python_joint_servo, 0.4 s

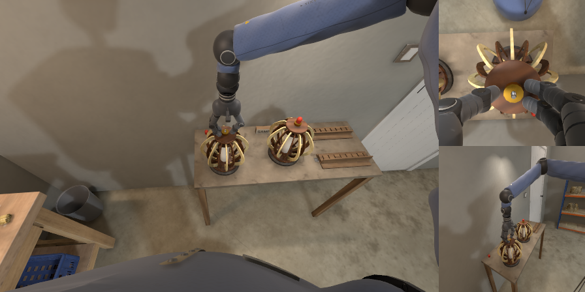R joints 105 14 -115 108 -65 8 86, 671 54 263, 0 0 -100, -11 99 0, 36, tips 0 -30 176, 15 28 178, -15 29 178. Torso joints 858. Base. Head 8 53. Camera 132 7 865, 60 8 -80, 14 -99 0
arm.servo_j([1.839, 0.236, -2.011, 1.882, -1.140, 0.133, 1.504])
arm.gripper.move(0.036)
arm.move_thumb(0.000, -0.030, 0.176)
arm.move_index(0.015, 0.028, 0.178)
arm.move_middle(-0.015, 0.029, 0.178)
torso.move(0.858)
base.move(0.000, 0.000, 0.000)
head.move(0.136, 0.921)

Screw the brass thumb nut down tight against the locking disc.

arm.servo_j([1.875, 0.216, -2.060, 1.886, -1.089, 0.149, 0.772])
arm.move_thumb(0.000, -0.030, 0.177)
